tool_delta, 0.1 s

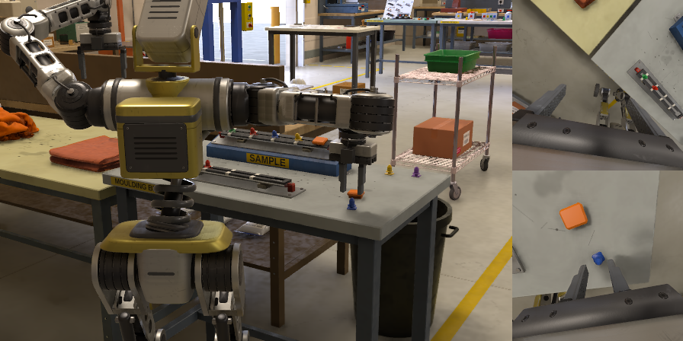R 235 514 1622, 0 100 0, 88 0 -48, 36. L -456 256 1970, 0 100 0, 100 0 -7, 110. Base. Camera 569, -1 27 96, 100 2 0

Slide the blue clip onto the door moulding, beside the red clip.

R500500501500500497500 L500500500 B500500500
